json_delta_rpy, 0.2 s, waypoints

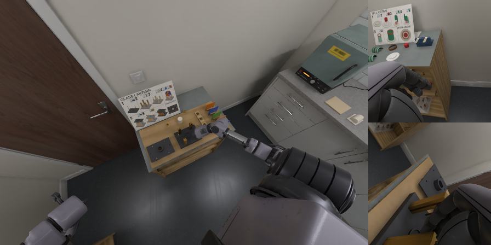R 370 -363 977, 40 -11 -91, 32 95 2, 14, tips 15 30 124, 22 60 126, 5 59 125, -12 42 56, -28 40 51. L 479 360 1159, 34 0 -94, 19 -98 7, 96, tips 15 12 123, 26 -105 124, 5 -106 125, -16 -106 122, -40 -102 103. Base. Camera 204 -47 1822, 32 -34 -88, -73 -69 0

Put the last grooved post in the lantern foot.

{"right": {"position": {"x": 0.0, "y": 0.0, "z": -1.7}, "grip": 0.00, "thumb": {"thumb_x": 2.0, "thumb_y": 21.3, "thumb_z": -7.3}, "index": {"index_x": -1.0, "index_y": -11.9, "index_z": -4.1}, "middle": {"middle_x": 0.0, "middle_y": -11.0, "middle_z": -4.9}, "ring": {"ring_x": 0.2, "ring_y": -0.4, "ring_z": 0.7}, "little": {"little_x": 0.3, "little_y": -0.3, "little_z": 0.7}}, "left": {"position": {"x": 0.1, "y": 0.0, "z": 0.0}}, "base": {"forward": 0.1, "left": 0.0, "turn_left": 0.0}}
